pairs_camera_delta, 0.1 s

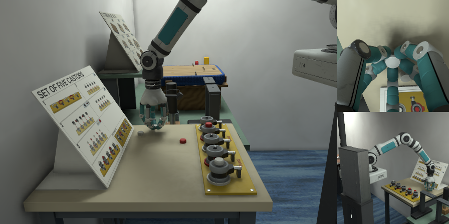R -52 51 1042, 3 95 31, -87 18 -46, 19, tips 0 -18 145, 16 -5 146, 10 14 145, -10 14 145, -17 -5 145. Base. Camera 399, -4 -95 -31

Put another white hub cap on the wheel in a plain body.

position x=+47 y=-21 z=-9 rotation rx=+0.0 ry=+0.1 rz=-0.1 grip=-15 thumb thumb_x=+0 thumb_y=+8 thumb_z=-4 index index_x=-12 index_y=+4 index_z=-7 middle middle_x=-7 middle_y=-9 middle_z=-6 ring ring_x=+7 ring_y=-10 ring_z=-7 little little_x=+11 little_y=+4 little_z=-6 | base forward=+0 left=+0 turn_left=+0.0
